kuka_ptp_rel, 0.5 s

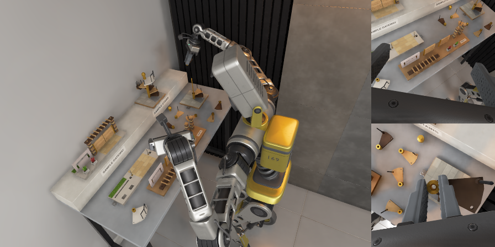R joints 105 50 -79 48 -80 94 -40, 580 -413 311, 34 29 -90, 65 -76 0, 16. L joints 56 102 12 108 -40 92 -6, 249 313 510, 59 -56 -58, -72 -70 -6, 110. Torso joints 424. Base. Camera -149 780 1153, 41 -59 -70, -88 -46 -12

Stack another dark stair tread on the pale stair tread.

R: PTP_REL {A1 -6.71, A2 7.59, A3 0.11, A4 9.57, A5 0.51, A6 -6.36, A7 2.12}
R: GRIP(0.0)
L: PTP_REL {A1 0.09, A2 -0.04, A3 -0.02, A4 0.00, A5 -0.02, A6 0.06, A7 0.04}
SET_base({forward 0.3, left 0.1, turn_left -0.01})
